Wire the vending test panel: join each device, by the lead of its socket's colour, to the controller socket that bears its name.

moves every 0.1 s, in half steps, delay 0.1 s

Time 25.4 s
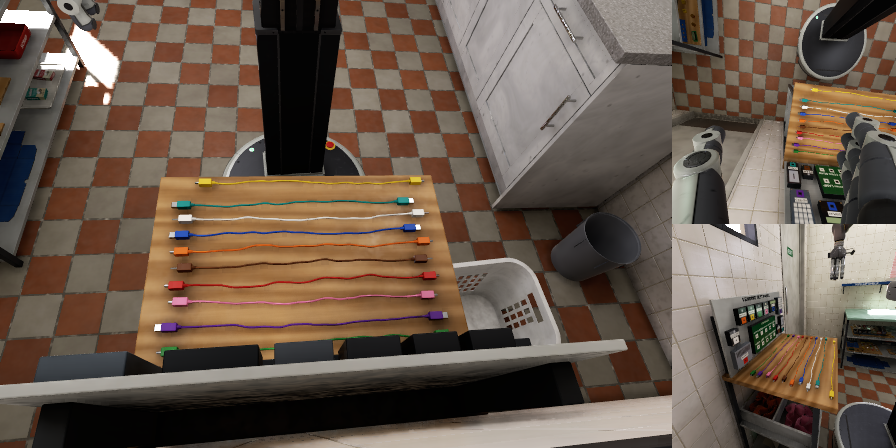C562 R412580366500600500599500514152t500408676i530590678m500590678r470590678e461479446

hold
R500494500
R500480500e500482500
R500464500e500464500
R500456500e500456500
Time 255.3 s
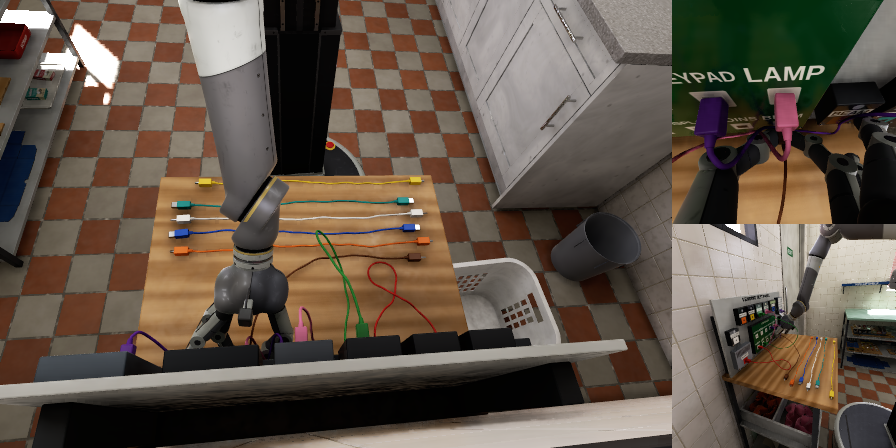C562 R485673279497574433400500505008t500483674i530597675m500514677r470597675e481531363

Rr500498501
R500498482t500528486i500504499m500459475r500504498
R501500490t500511495i500513493m500481491r500518490
R501500494498500500500t500496501i500520489m500503500r500520488
R501500496i500516490m500505501r500516490
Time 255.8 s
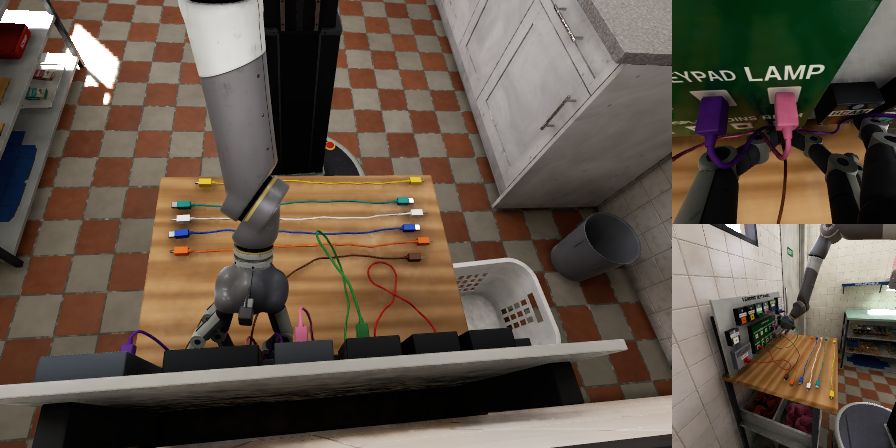C562 R485673279497574432400500505008t500482675i530598674m500514677r470597675e481531363

R500494502t500492501i500515489m500509501r500515489
R500488514t500493501i500511491m500508501e504484503
R500472530t500493501m500505500r500508493
R502456544m500501500
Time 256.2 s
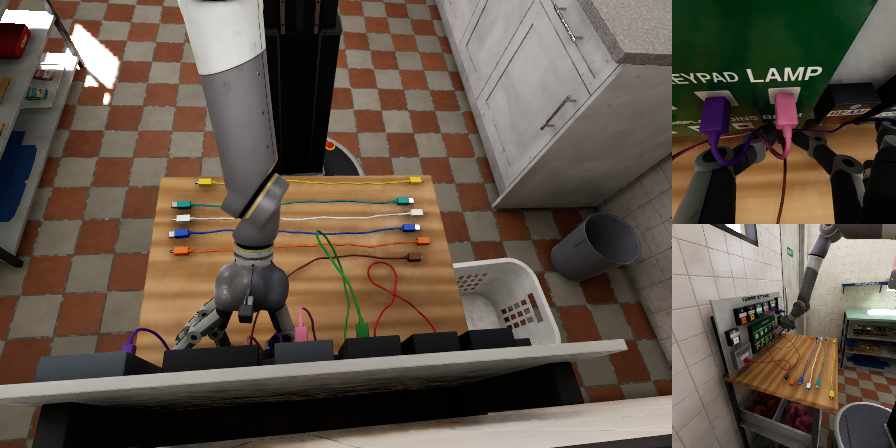C562 R485672280497573432400500505023t500476676i530620661m500522678r470621660e481529363

R501440556500500498500m500499500r500502498
R499430567499498496500
R503428572500494498500m500499500
R512430577502492498500t500502500
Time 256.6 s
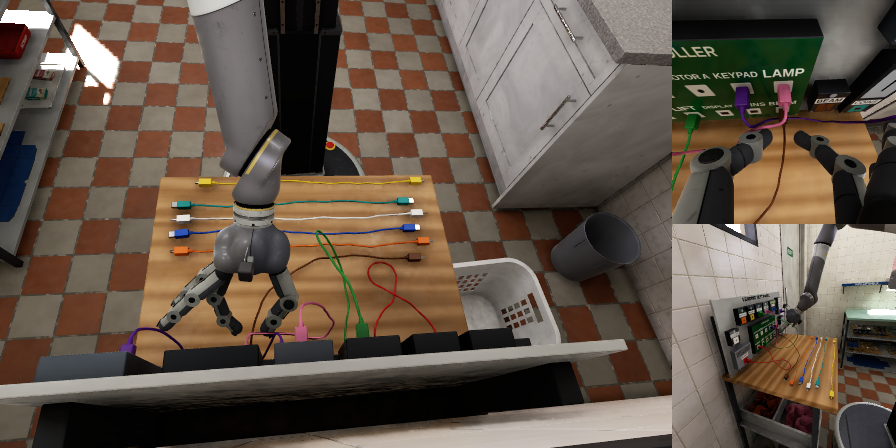C562 R485662290498573432400501505028t500472676i530624657m500524678r470624657e479515369

R521436580502488498500t500503500
R527442581500484500500
R533448582500480500500e492442547
R539454584500476500500e492448547
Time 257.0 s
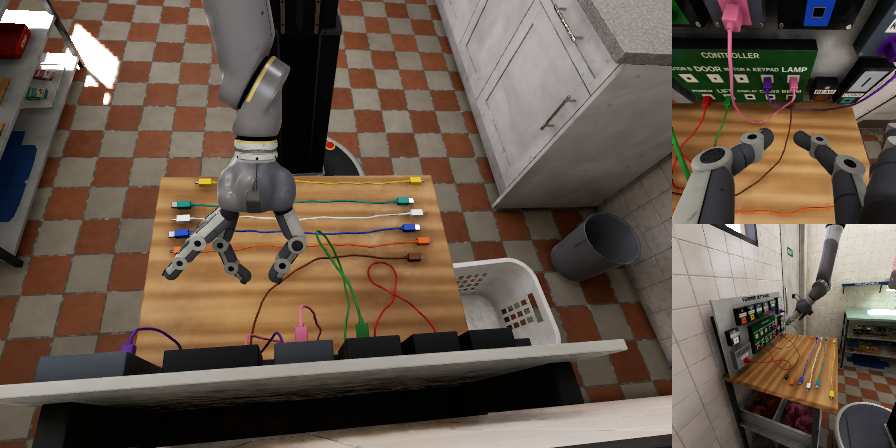C562 R489645310504573432400501496025t500474676i530624657m500523678r470625657e475499380

R547462583502470498500e488456544
R553468580502468498500e485462540
R558474575500466500500e488472534
R564480570500464500500e493478527
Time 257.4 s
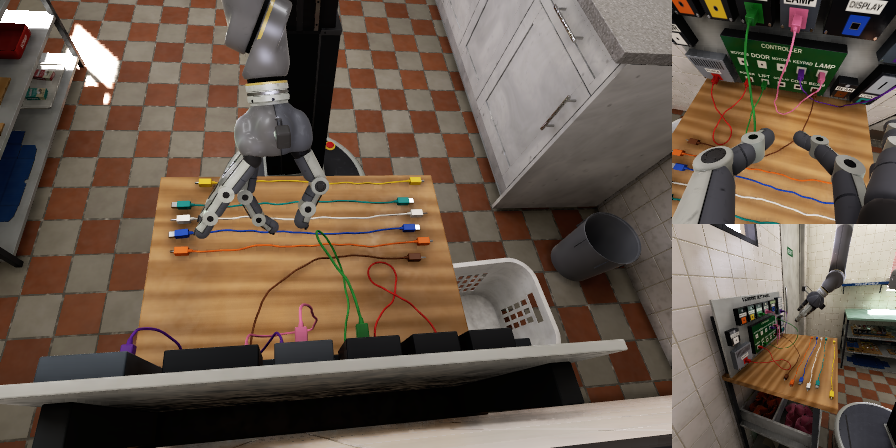C562 R499636328518573434403501475024t500475676i530624657m500523678r470625657e474488390

R569486562502462498500e496486517
R570494555502462498500
R573502547500462498500
R578508538500462498500
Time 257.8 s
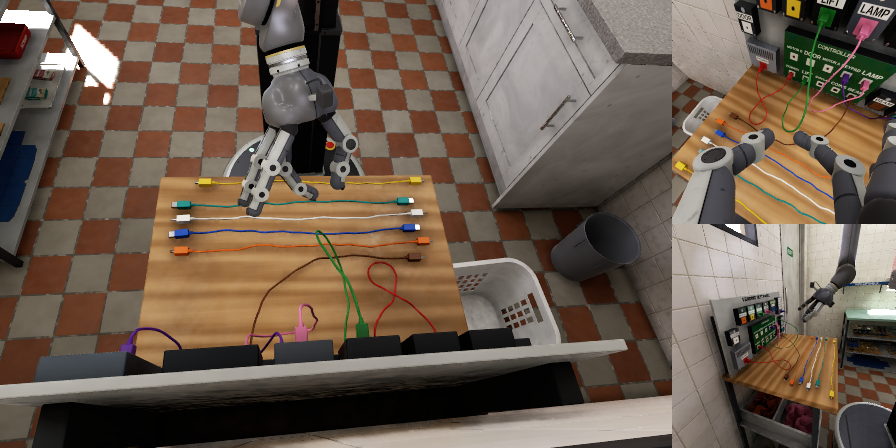C562 R514632342535573442414501450024t500475676i530624657m500523678r470625657e474485393

R579514530502462500500
R578520524502462500500
R577528516500462498500
R574536509500462498500e516542456
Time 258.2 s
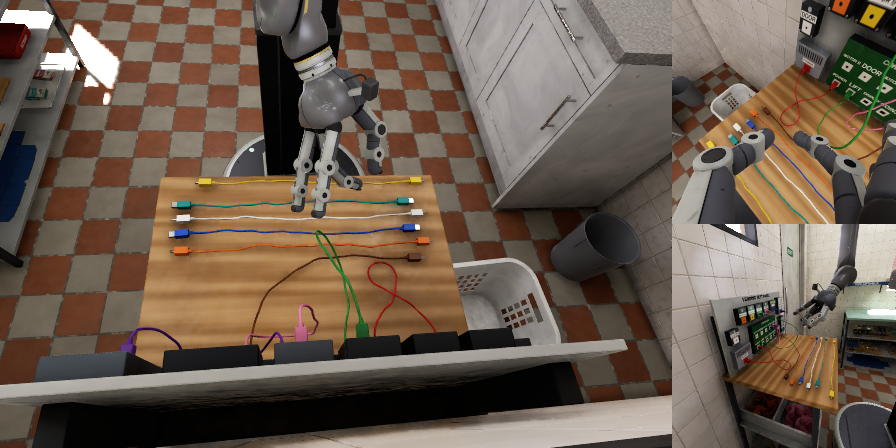C562 R532635350550573454432501427024t500475676i530624657m500523678r470625657e476488389

R568546499500462500500e518550451
R563556490500464500500e511562448
R552568481500466500500
R541578472500468500500
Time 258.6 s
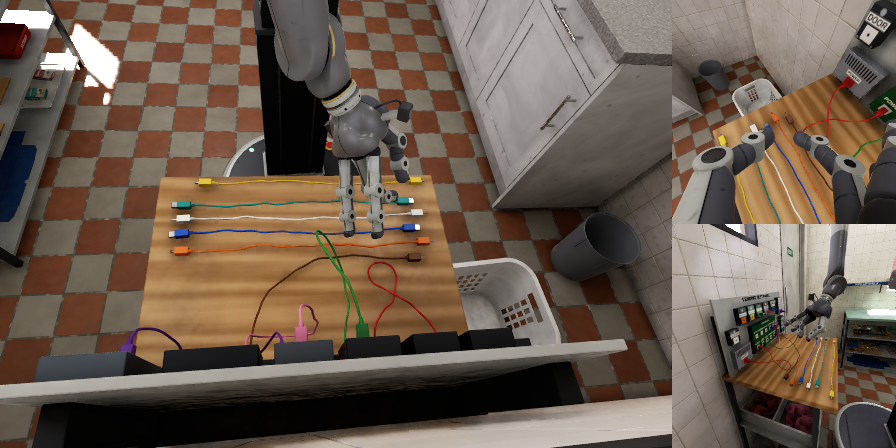C562 R548645350562573471456501410024t500475676i530624657m500523678r470625657e479500378

R530582464502472500500
R519586459500476500500e504590457
R507576459500484500500
R499562464500490502500
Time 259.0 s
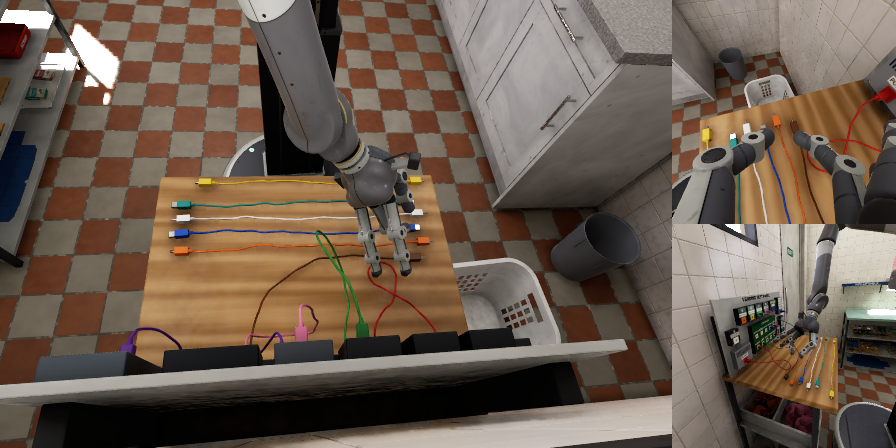C562 R555664343567573485477502403024t500475676i530624657m500523678r470625657e479521367

R495542474
R494526487
R499510494498500500500
R499502496
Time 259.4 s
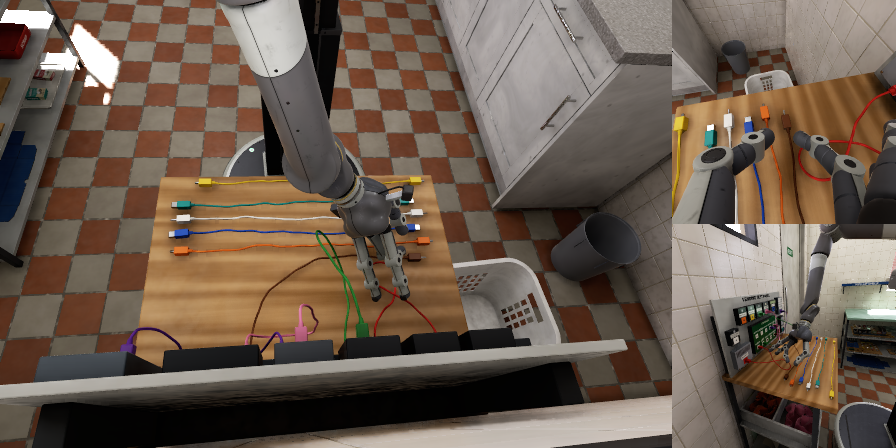C562 R555675337567573489481502402024t500475676i530624657m500523678r470625657e482531363

hold
hold
R508504499500502500500
R516512498500504500500
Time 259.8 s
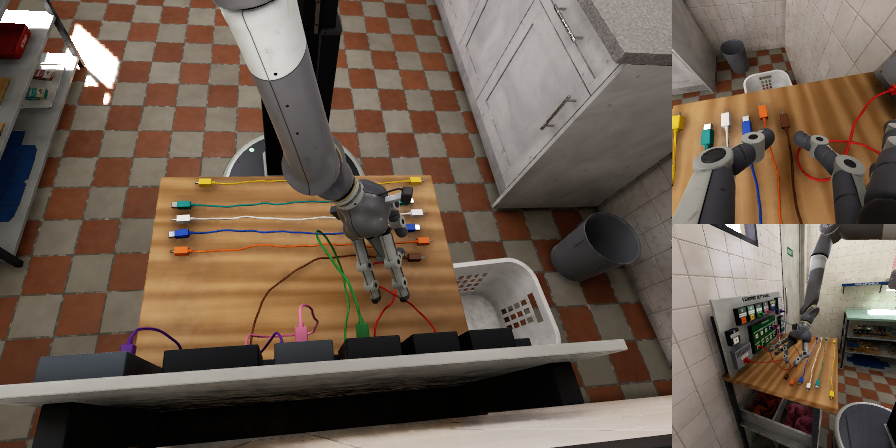C562 R555675337567573488481502402024t500475676i530624657m500523678r470625657e482531363

R528522494500506500500
R535530491500508500500
R531532492500508500500
R522532495500506500500
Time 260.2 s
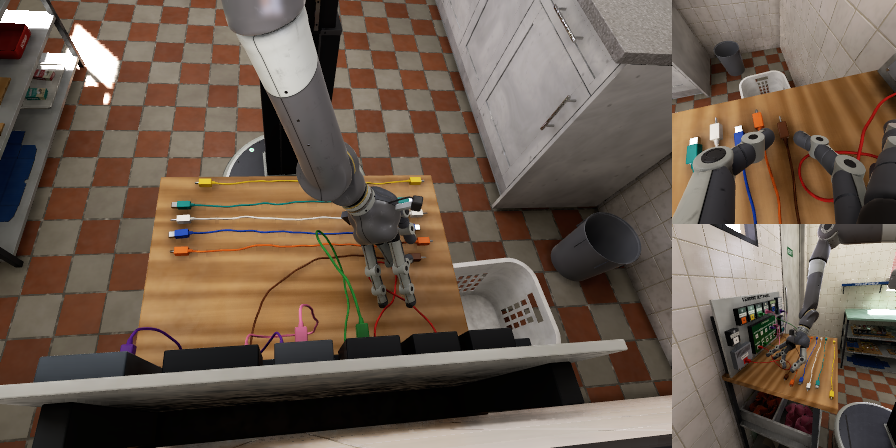C562 R561681335567573485477502403024t500475676i530624657m500523678r470625657e483537361

R510530497
R502526500
R500518500
R500512500t500505500m500496500
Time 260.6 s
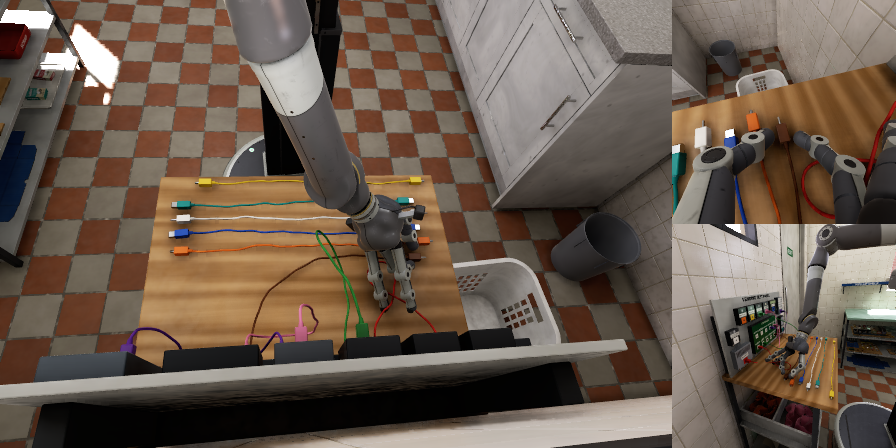C562 R564687335567573484475502403024t500475676i530624657m500523678r470625656e485544360

R498510498t500506500m500495500
R497508494m500495500
R497508492t500506499m500495500
Rt500507499m500495500
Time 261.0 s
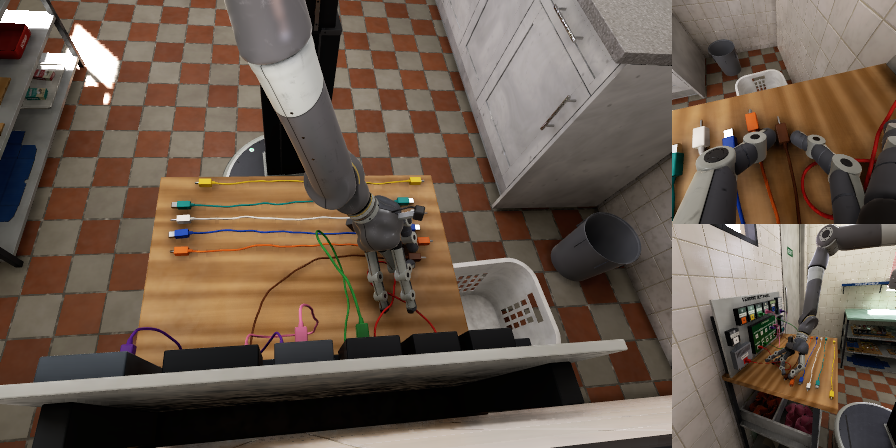C562 R564687334567573484475501403017t500478677i530624657m500518678r470626655e485545360

Rm500495500
Rt500505498m500495498r500498502
Rt500512495i500495504m500484493r500495504
Rt500519492i500493506m500474487r500493506
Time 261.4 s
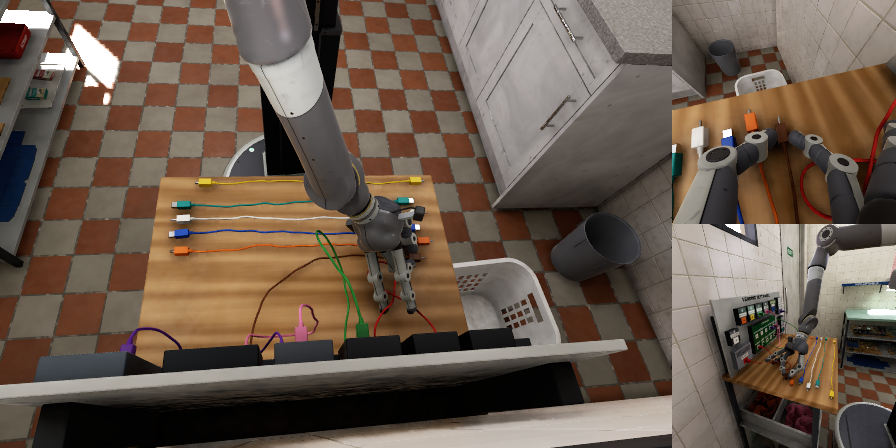C562 R564687334567573484475501403013t500479676i530624657m500516678r470626656e485545360

Rt500521491i500493506m500472486r500493506
Ri500492506r500493506
Ri500492506r500492506
Ri500492506
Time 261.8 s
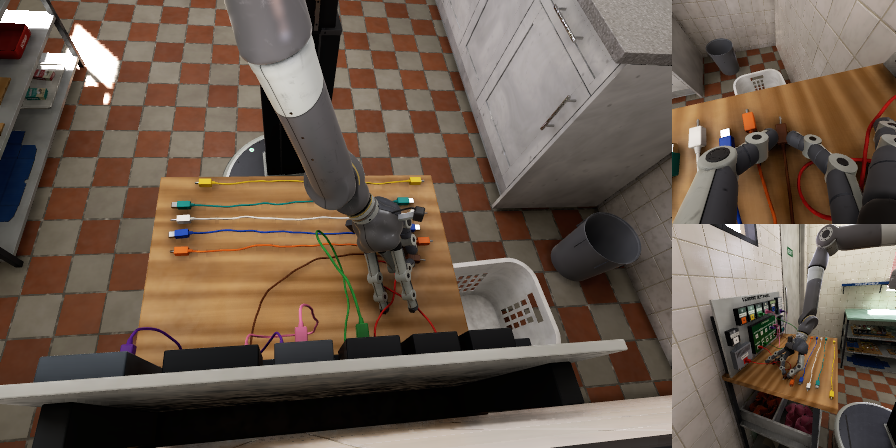C562 R563687334566573483475500403010t500480676i530616664m500513677r470623658e485544360

Ri500492505r500492506
Ri500492505
Ri500492505
Ri500492505
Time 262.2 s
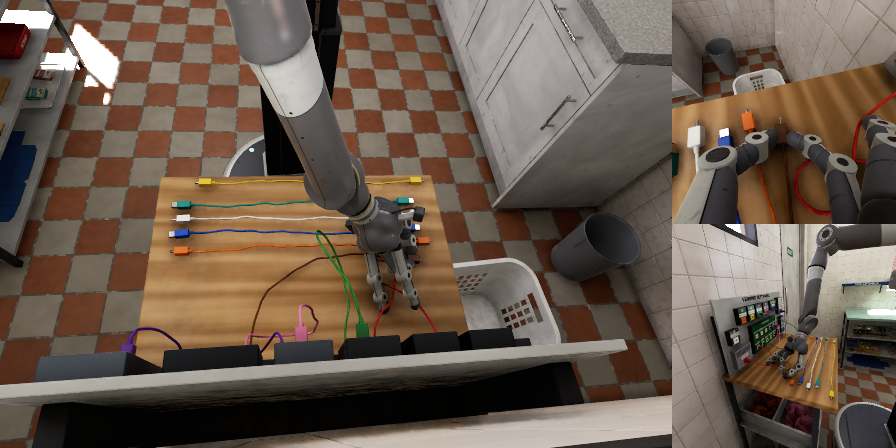C562 R563687333566573482474500403010t500480676i530606670m500513677r470622658e485544360

hold
hold
hold
R501502504
R501494504
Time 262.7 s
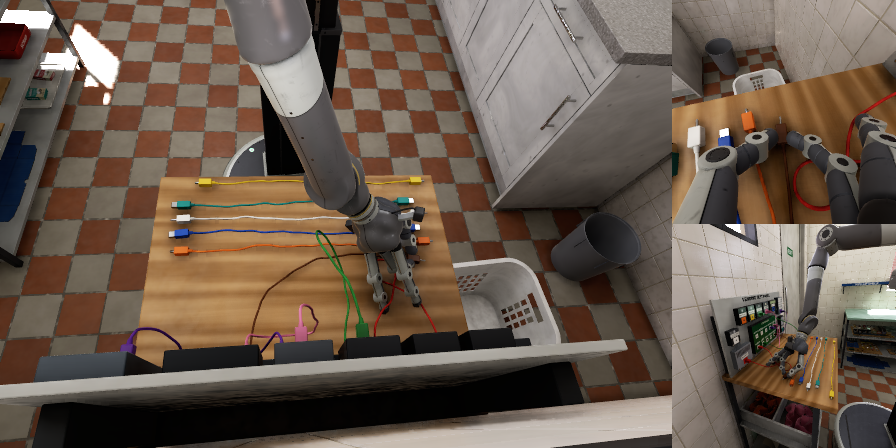C562 R563687333566573482474500403010t500480676i530600674m500513677r470622658e485544360

R501478508504504497500
R502462514504508497500r500492506
R499452520502516498500t500518493m500476489r500492505
R496454529502520500500t500512496i500499500m500485494r500492505e513446508
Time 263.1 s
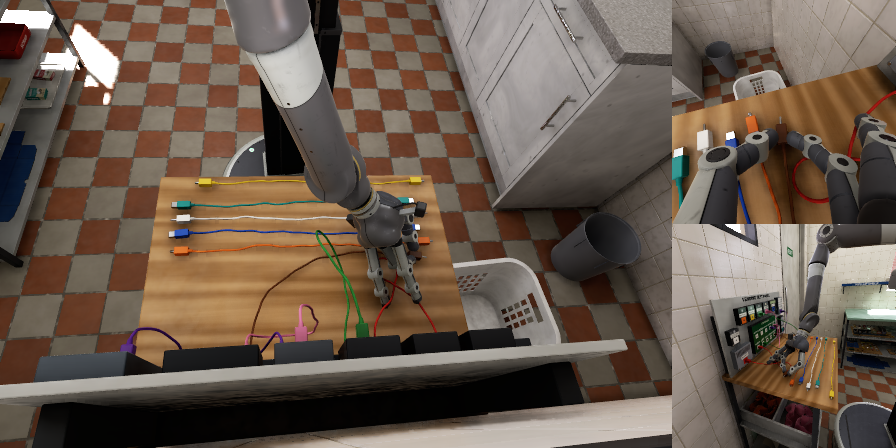C562 R563682335566573481471501404010t500480676i530600675m500513677r470615664e484540360

R492460535502524500500t500511496m500486495r500492505e535446506
R491466539500530500500t500513495i500499500m500483493r500494504e539454505
R485470540500534500500t500516494i500498501m500479491r500494504e529466506
R479474539500534500500t500518493i500497501m500476489r500494504e519476506
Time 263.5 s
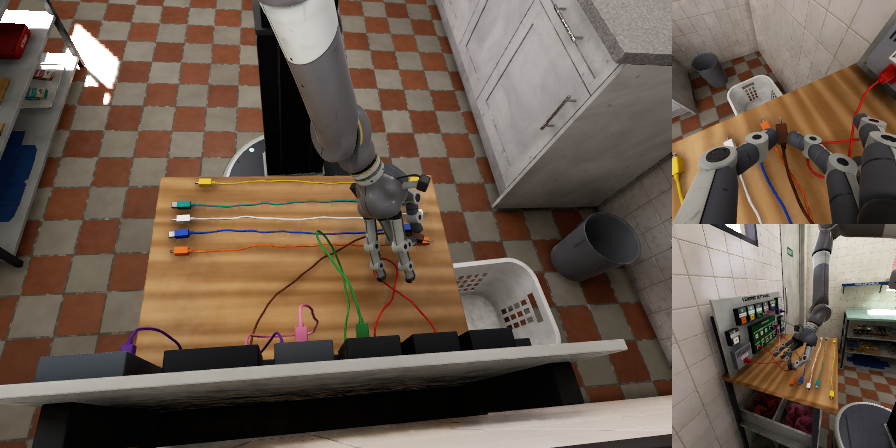C562 R562674341562573472456502410010t500480676i530598675m500514677r470607669e490528362

R476476535500534500500t500520492m500474487r500494503
R474478532500536500500m500472486r500494504
R472480530500536500500i500499500r500494503
R467480526500536500500r500495503
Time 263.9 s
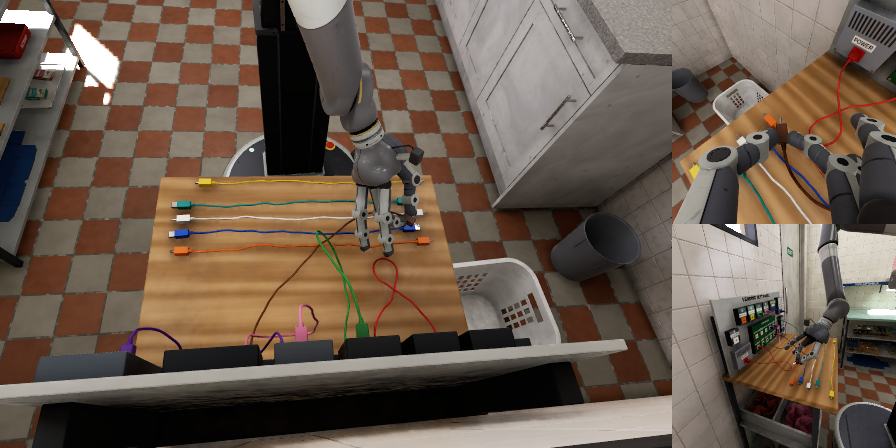C562 R556667350551573454431502427010t500481676i530595676m500514677r470600674e492524363

R461482523500536500500
R454484518500536500500
R443484513500536500500e474506501
R432484507500534500500e467502506
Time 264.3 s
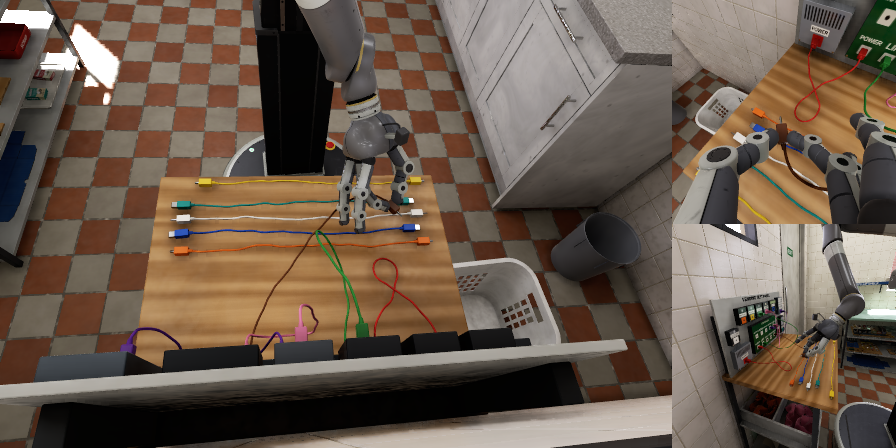C562 R548663354538573444416502446010t500481676i530595676m500514677r470595676e488524363

R425488500500534500500e457504510
R420492492498534500500e455502510
R415494485498532500500
R413494479500526500500t500517493i500499500m500475489
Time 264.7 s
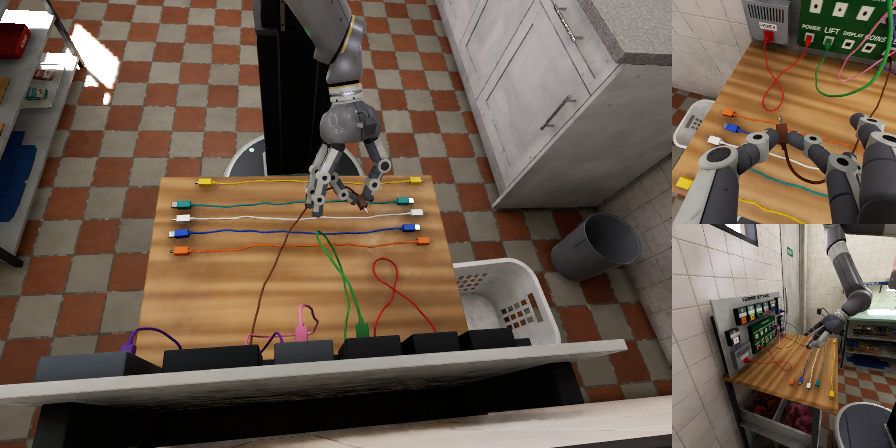C562 R530660355520573435404502473010t500481676i530595676m500514677r470595676e479524365

R410494471500522500500t500515494m500478490r500499500
R409496467500516502500t500510497i500498501m500486495r500498501
R408496462500512502500t500509497i500500501m500487495r500499500
R412496457500512500500
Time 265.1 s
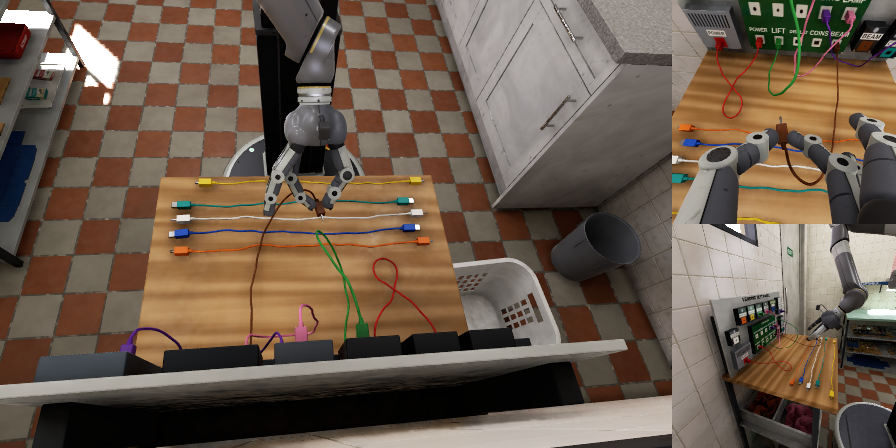C562 R509659349508573432400502490010t500481676i530593676m500514677r470594677e468519371

R413498453500512500500i500501500r500501500
R416500446500510500500
R422502440500506500500e482480518
R423502435500506502500t500511496m500485494
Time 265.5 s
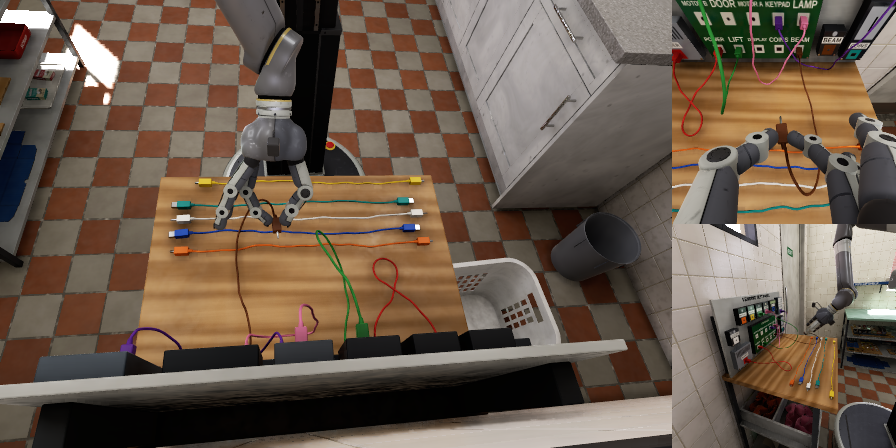C562 R490658338503573432400502499011t500480676i530594677m500514678r470594677e460513378

R427504433t500513495m500483493r500500499
R433506432500504500500t500515494m500480491
R439506435t500517493m500477489
R450506444500502500500t500518492m500475487r500501500
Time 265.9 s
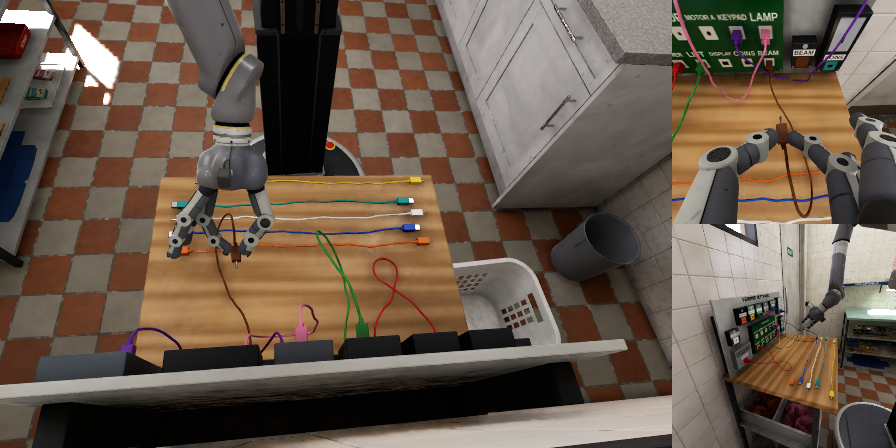C562 R475659325500573432400502502010t500480676i530594677m500514678r470594677e457512380

R465504460t500520491m500472486
R481502474
R490500487t500517493m500476489r500499500
Rt500512495i500499500m500484493r500498501
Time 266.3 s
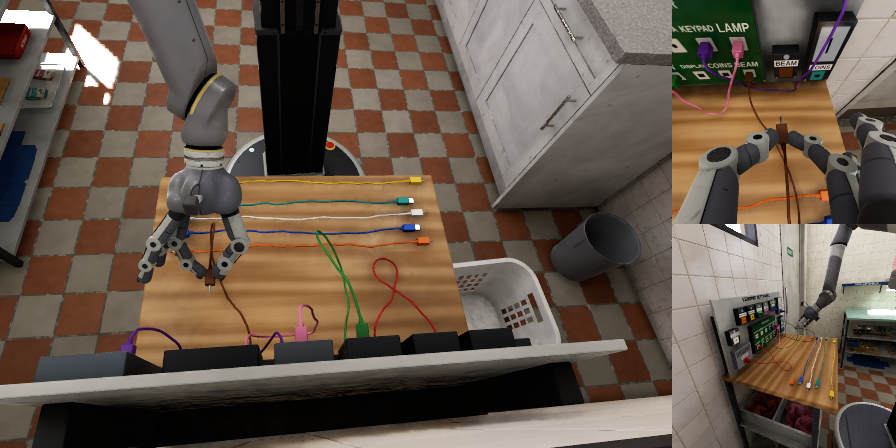C562 R465661313500573432400502503009t500481676i530594677m500514677r470595676e454514381

R500500500t500509496m500487495
hold
Ri500501500r500501500
R502502498t500510497m500487495
R503502494
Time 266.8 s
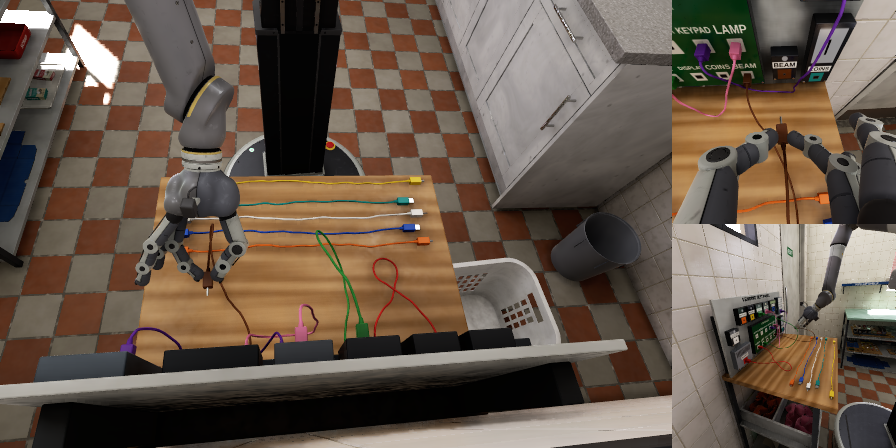C562 R464661313499573432400502503010t500480676i530594677m500514677r470594677e454514381

R502506482
R502512467
R502520451
R502522435e521532473
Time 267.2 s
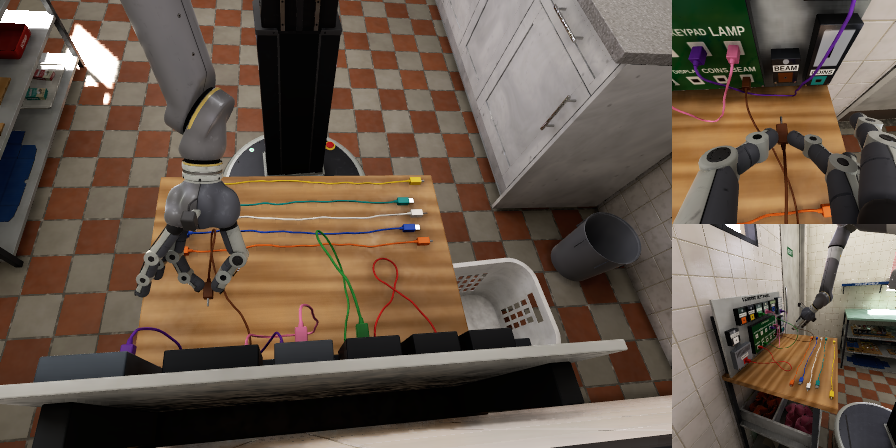C562 R465663307500573432400502503011t500480676i530594677m500514677r470595677e455516379

R501524429t500511496m500486494e522536471
R499524430500502498500t500513495m500483493e515538476
R498522440t500515494m500480491e512536480
R498518452t500517493m500477490e506530487
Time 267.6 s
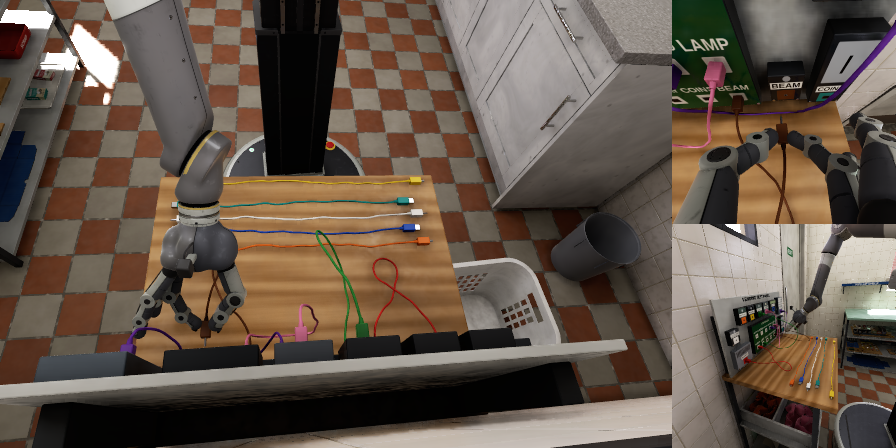C562 R465669292500573432400503504010t500480676i530594677m500514677r470595677e458524374

R500512466t500518492m500475488e505520491
R502506482t500520491m500472486
R501502492t500518492m500475488
R500502498t500512495i500499500m500484493r500499500
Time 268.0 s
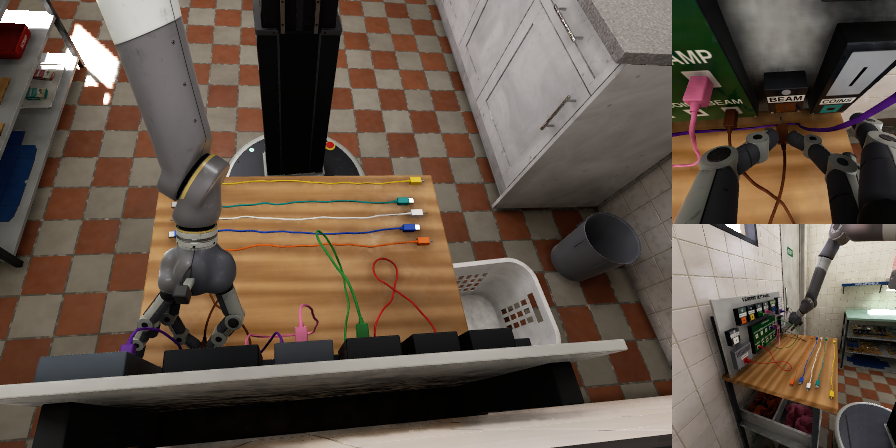C562 R465671285500573432400503504009t500481676i530594677m500514677r470595677e460529371

Rt500509497m500487495
hold
Ri500501500
R496500497500502500500
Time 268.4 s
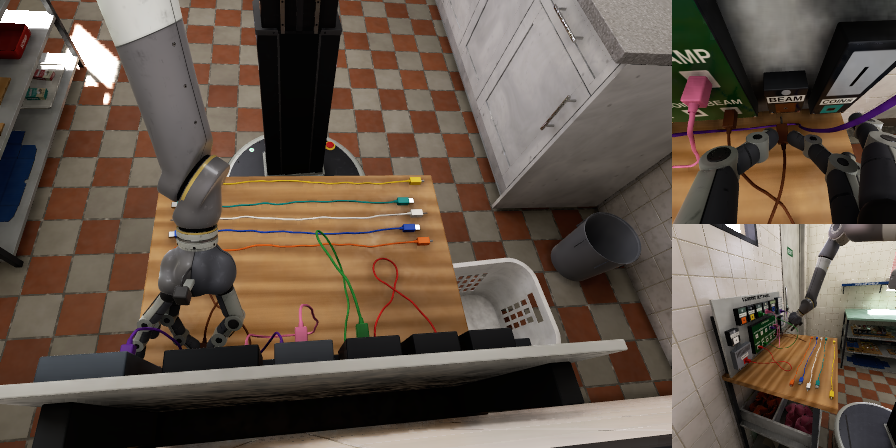C562 R465671285500573432400503504010t500481676i530593677m500514677r470594677e460530371

R491500491500506500500
R492500487500506500500
R496498486
R500498488
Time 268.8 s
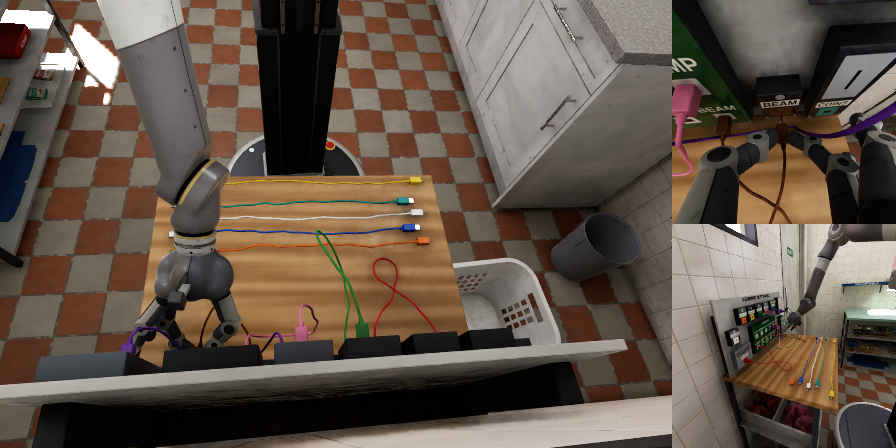C562 R463671283498573432400503507010t500480676i530595677m500514677r470594677e461530370

R500500488
R500500488
R501500492
R501500492t500511496i500500499m500486495r500501499
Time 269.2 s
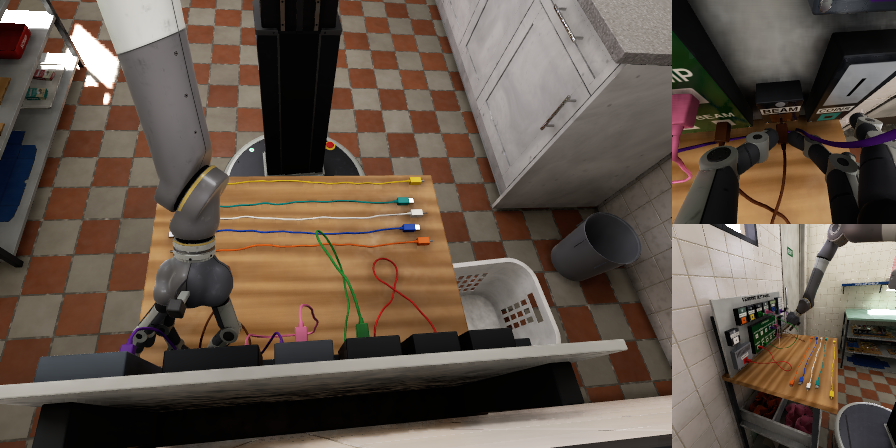C562 R464671280498573432400503507010t500480676i530594677m500514677r470594677e462531370

Rt500513495m500483493
Rt500515494m500480492
Rt500516493m500478490
Rt500518492m500475488
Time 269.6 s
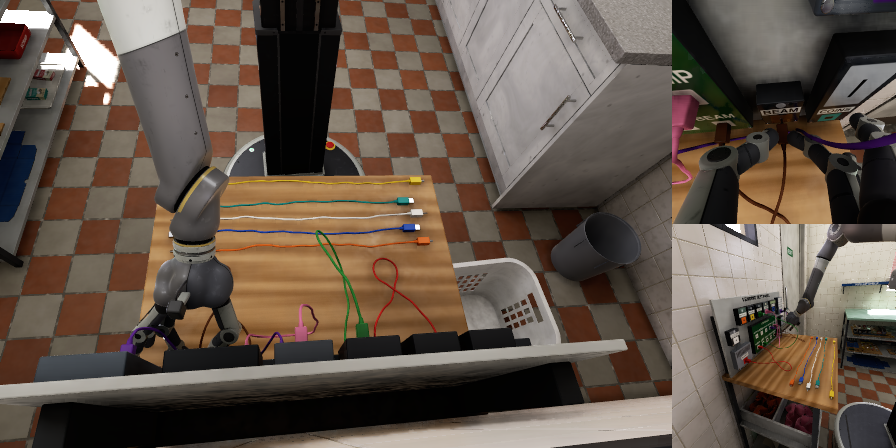C562 R464671280498573432400503507010t500481676i530594676m500514677r470594676e462531369

R501500494t500520491m500472486
R500500488
R500500484
R502502482
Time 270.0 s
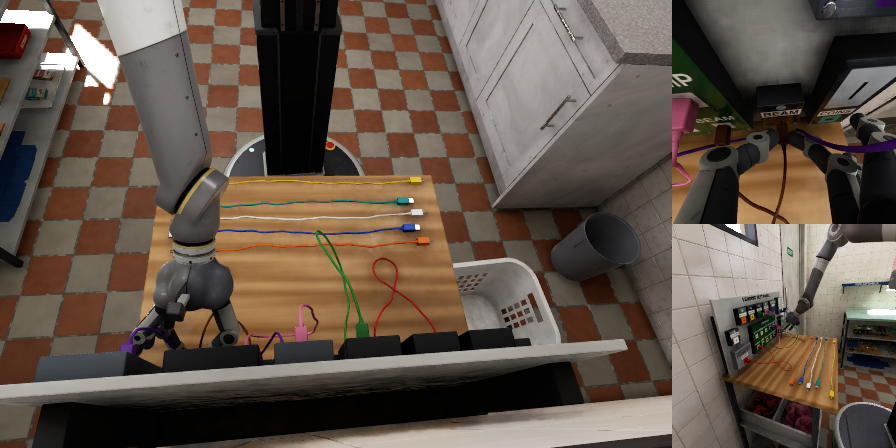C562 R464671279498573432400503507009t500482676i530594676m500514677r470595676e462532369

R501500480
R501502480
R501502480
hold
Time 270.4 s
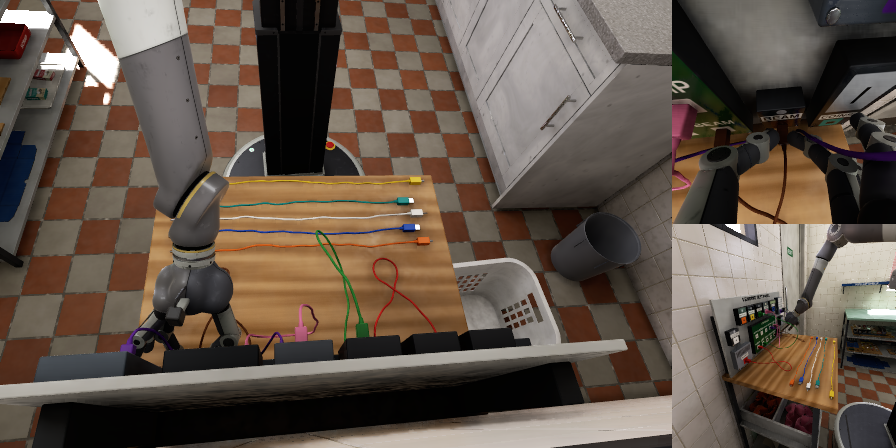C562 R464671277498573432400503507009t500482675i530594676m500514677r470595676e463532369

hold
hold
R501500492t500516493i500503499m500475488r500503499
R501500494t500508497i500515493m500488495r500513494
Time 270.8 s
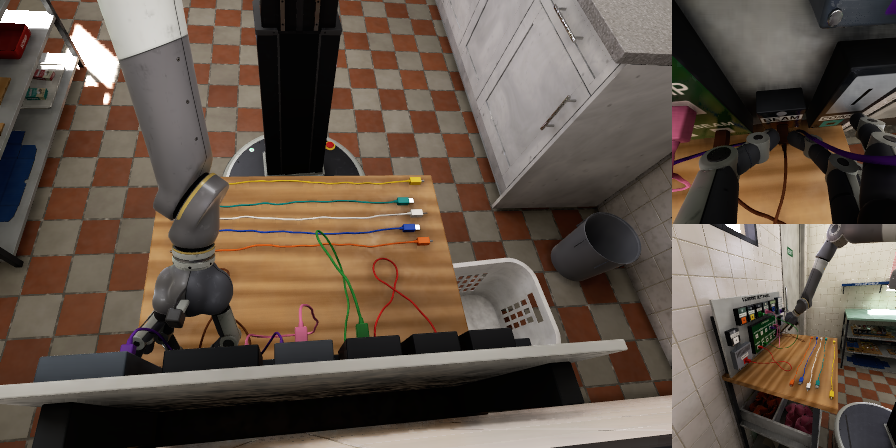C562 R464671277498573432400503507009t500482675i530594676m500514677r470595676e463533369

R501500496t500498500i500518490m500502500r500522487
R500498500t500495501i500521487m500506501r500521486
R501494506t500493501i500516489m500508501r500516489
R500486518498502500500t500493501i500513490m500508501r500511492
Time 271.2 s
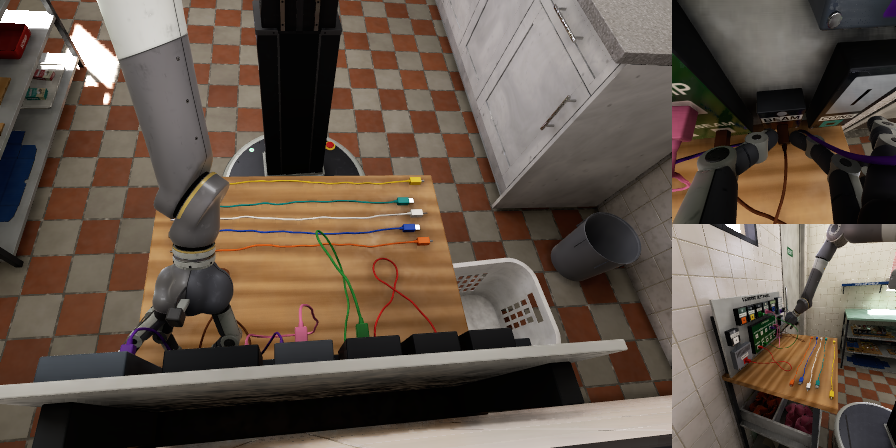C562 R464671278498573432400503507016t500479676i530615665m500518678r470616664e463532369

R500472534500504500500t500496500m500504500r500507495
R500458544500504500500t500499500m500501500
R501452554500510502500m500499500
R500452561500518502500e541434509
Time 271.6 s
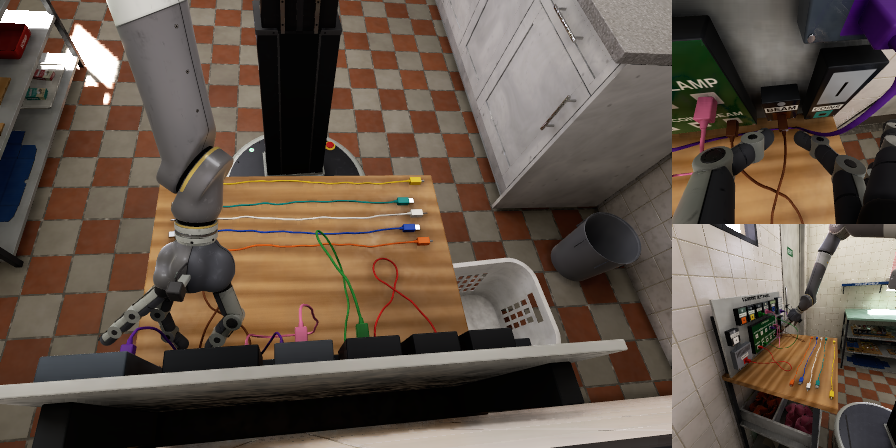C562 R464664286495573432401503510026t500474676i530624658m500524678r470623658e463524371

R503462556500526502500m500499500r500502498
R503474552502532500500
R503484552502536500500
R501490550500538502500
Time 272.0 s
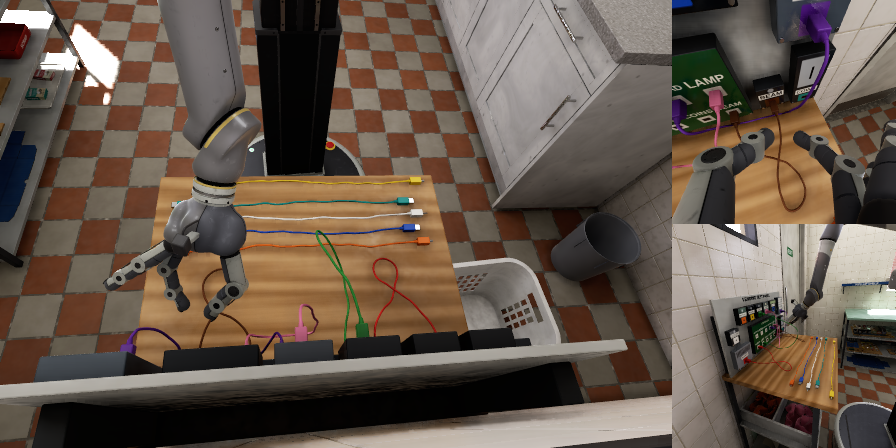C562 R464656298481573434405503531025t500475676i530624657m500523678r470623659e473512373

R502496548500538502500
R502502544500538500500
R501506540500538500500
R501508536502538502500
